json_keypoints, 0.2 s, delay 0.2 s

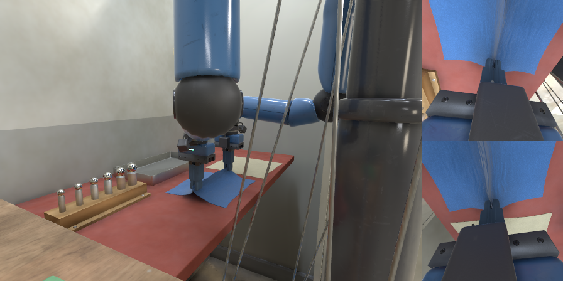R 383 -113 839, 1 0 -100, 92 40 0, 3. L 298 84 839, 0 0 -100, -92 -40 0, 3. Base. Camera -253 458 1082, 78 -60 -17, -61 -79 1
{"right": {"points": [382.1, -112.9, 959.1, 372.4, -117.4, 839.1, 393.0, -108.5, 839.2]}, "left": {"points": [298.1, 83.7, 959.3, 287.4, 79.1, 839.3, 308.8, 88.4, 839.3]}, "base": [0.0, 0.0, 0.000]}

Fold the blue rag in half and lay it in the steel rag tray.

{"right": {"points": [390.0, -111.2, 1045.8, 381.7, -115.0, 925.7, 401.5, -106.4, 926.0]}, "left": {"points": [306.2, 85.4, 1045.6, 298.5, 81.9, 925.5, 316.8, 89.8, 925.7]}, "base": [-0.1, 0.0, 0.000]}
